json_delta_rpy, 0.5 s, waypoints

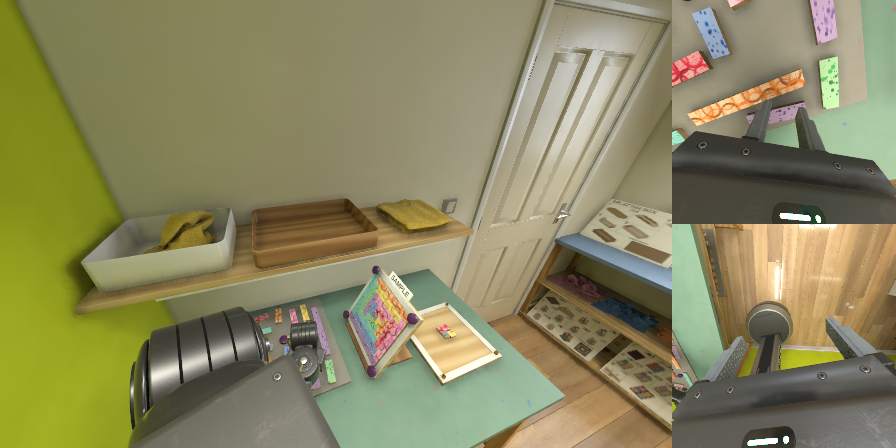R 457 -279 454, 0 0 -100, 0 -100 0, 110. L 275 480 67, 5 8 -100, 66 -75 -3, 35. Base. Head 55 28. Camera 103 75 851, 51 72 -47, 82 -57 0

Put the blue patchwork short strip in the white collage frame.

{"right": {"position": {"x": -0.1, "y": 0.0, "z": 0.0}}, "left": {"position": {"x": -23.2, "y": 129.9, "z": -9.0}, "rotation": {"roll": -2.3, "pitch": 1.1, "yaw": 27.5}}, "base": {"forward": -0.1, "left": 0.0, "turn_left": 0.0}, "head": {"pan": -0.2, "tilt": 0.1}}
